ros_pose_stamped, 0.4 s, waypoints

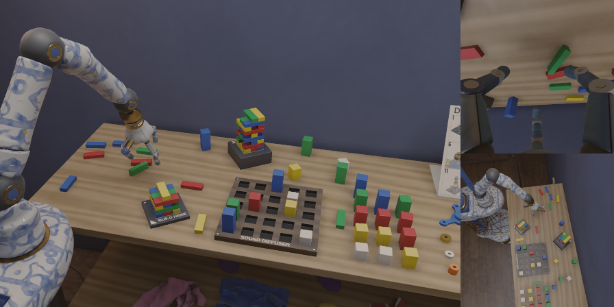R 552 -158 89, 35 -5 -94, 58 80 17, 99, tips 0 -58 147, 49 29 146, -50 29 147. Base. Camera -642 -711 915, 82 18 -54, 22 -98 0
pose: {position: {x: 0.5525, y: -0.1577, z: 0.0894}, orientation: {x: 0.318, y: 0.931, z: 0.033, w: 0.174}}
gripper: {position: 0.0994}
thumb: {thumb_x: 0.0000, thumb_y: -0.0581, thumb_z: 0.1466}
index: {index_x: 0.0494, index_y: 0.0287, index_z: 0.1464}
middle: {middle_x: -0.0502, middle_y: 0.0287, middle_z: 0.1466}
base: {forward: 0.0000, left: 0.0000, turn_left: 0.000}

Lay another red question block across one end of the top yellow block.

pose: {position: {x: 0.6364, y: -0.0962, z: 0.0446}, orientation: {x: 0.150, y: 0.981, z: 0.047, w: 0.118}}
gripper: {position: 0.0999}
thumb: {thumb_x: 0.0000, thumb_y: -0.0583, thumb_z: 0.1463}
index: {index_x: 0.0497, index_y: 0.0289, index_z: 0.1464}
middle: {middle_x: -0.0506, middle_y: 0.0288, middle_z: 0.1465}
base: {forward: 0.0000, left: 0.0001, turn_left: 0.000}
